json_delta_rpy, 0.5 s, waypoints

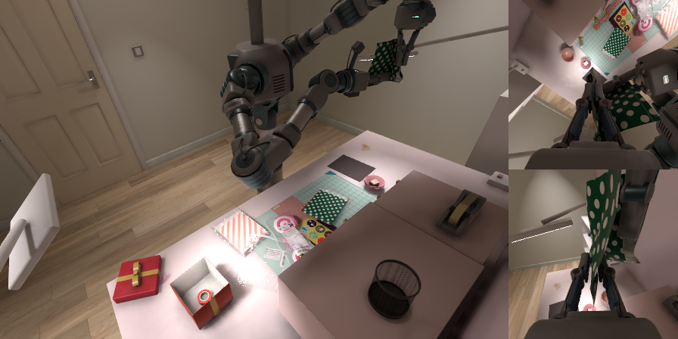R 460 -63 536, 62 78 -9, 78 -62 3, 13. L 504 -86 592, 0 0 -100, -94 -33 0, 2. Base. Camera 529 -957 817, -44 67 -60, 87 49 -9

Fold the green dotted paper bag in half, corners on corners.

{"right": {"position": {"x": 5.5, "y": -1.0, "z": 0.0}, "rotation": {"roll": -0.2, "pitch": 0.2, "yaw": 0.0}}, "left": {"position": {"x": -0.1, "y": 0.0, "z": -0.2}, "rotation": {"roll": 0.1, "pitch": 0.1, "yaw": -8.7}, "grip": 0.00}, "base": {"forward": 0.0, "left": 0.1, "turn_left": 0.0}}
